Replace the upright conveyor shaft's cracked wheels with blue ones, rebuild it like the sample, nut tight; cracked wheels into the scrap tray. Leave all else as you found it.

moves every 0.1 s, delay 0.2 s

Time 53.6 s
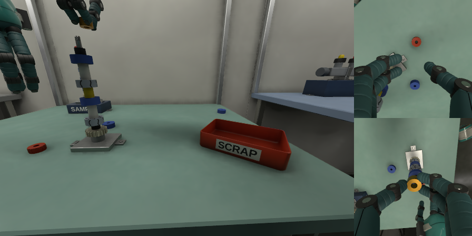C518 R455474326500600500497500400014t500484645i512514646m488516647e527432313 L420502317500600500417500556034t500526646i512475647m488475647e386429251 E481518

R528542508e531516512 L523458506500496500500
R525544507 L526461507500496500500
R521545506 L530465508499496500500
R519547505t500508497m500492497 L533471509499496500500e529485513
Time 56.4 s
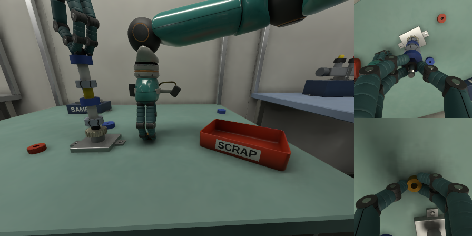C518 R480538333500600500497500400013t500484645i512514646m488515646e553463325 L447486324500600500410500544011t500515646i512487647m488487647e404420263 E481518

L500491500
L500481500i500504498
L500470500m500507498
L499464500
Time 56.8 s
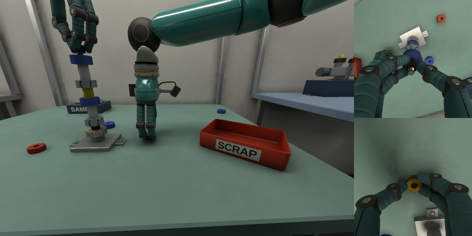C518 R480538333500600500497500400013t500484645i512514646m488515646e553463325 L447484324500600500410500544009t500513646i512487647m488487647e405420262 E481518

L494470502500503500500
L487482506501506500500
L477502511500507500500
L469520514500509500500
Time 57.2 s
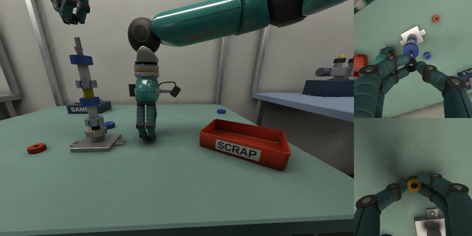C518 R480538333500600500497500400013t500484645i512514646m488515646e553463326 L446471325500600500412500547008t500513646i512487647m488487647e406416261 E481518

L467534515500511500500e487517504
L469540515501511500500
L473544513501512500500
L475547512501512501500
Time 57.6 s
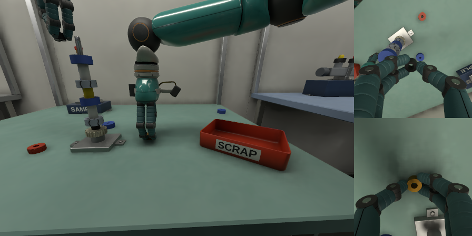C518 R480538333500600500497500400013t500484645i512514646m488515646e553463326 L433480331500600500419500559008t500513646i512487647m488487647e402421262 E481518

L478549510500511501500
L481549509500511500500
L484551508501512500500
L487552507501512501500
